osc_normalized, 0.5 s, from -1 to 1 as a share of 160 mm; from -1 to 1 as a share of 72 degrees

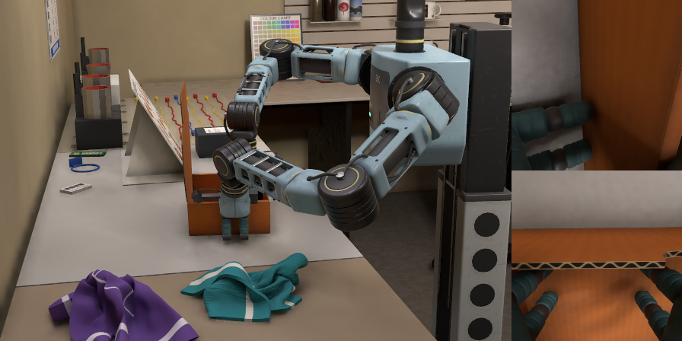R 415 -89 16, 0 0 -100, 0 100 0, 77, tips 18 -47 131, 19 46 131, -19 46 131, -19 -47 131. L 442 59 7, 1 -49 -87, 0 -87 49, 10, tips 19 16 107, 19 -11 103, -19 -11 104, -19 14 106. Base. Camera 458 1659 575, -4 -96 -26, -100 4 -2

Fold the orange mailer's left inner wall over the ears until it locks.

[-0.001, -0.003, 0.003, 0.000, 0.000, 0.000, -0.51, 0.000, 0.000, 0.000, 0.000, 0.007, -0.001, 0.000, 0.000, 0.000, 0.000, 0.000, 0.000, -0.002, -0.005, -0.046, -0.005, 0.004, 0.002, 0.63, 0.000, 0.025, 0.010, 0.000, -0.035, 0.015, 0.000, -0.030, 0.005, 0.000, 0.048, 0.029, 0.000, 0.000, 0.000]
